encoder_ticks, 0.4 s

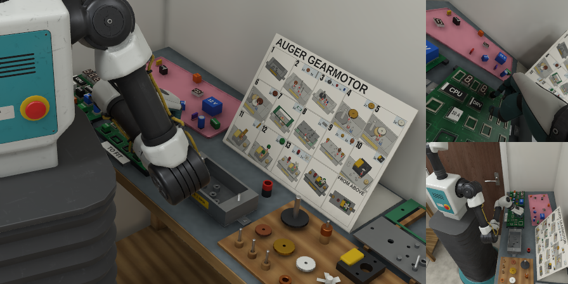R joints -25 21 126 -18 -95 82, 254 -394 47, 0 0 -100, 27 -96 1, 13, tips 15 27 124, 15 67 125, 6 44 74, -10 40 66, -21 39 59. Torso joints 447. Base. Camera -1094 127 1039, 73 -36 -58, -40 -91 6
1766,2284,3476,1838,972,2978,13,15,27,124,15,67,125,6,44,74,-10,40,66,-21,39,59,447,0,0,2048

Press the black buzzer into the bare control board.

1765,2279,3442,1850,995,2980,14,15,27,124,15,67,125,6,44,74,-10,40,65,-21,39,59,447,0,0,2048
